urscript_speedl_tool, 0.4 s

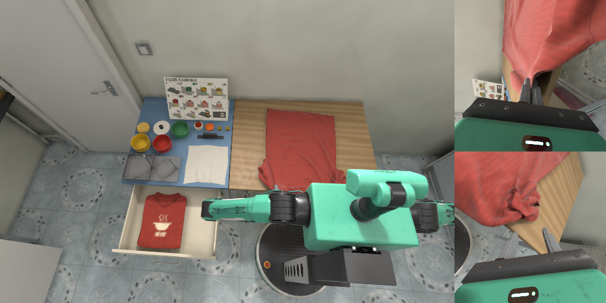R 648 1383 424, 24 70 68, 49 -69 54, 52. L 227 1413 469, 5 43 90, -3 90 -43, 3. Base. Camera 1625, -4 89 45, 100 5 0

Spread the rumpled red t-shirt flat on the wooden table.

speedl(in_tool([0.009, 0.023, 0.032, 0.27, -0.27, 0.43]), a=5) # right
rq_move(134) # right
speedl(in_tool([0.000, 0.000, 0.000, 0.00, 0.00, 0.00]), a=5) # left
rq_move(255) # left
set_base([0.000, 0.000, 0.000])
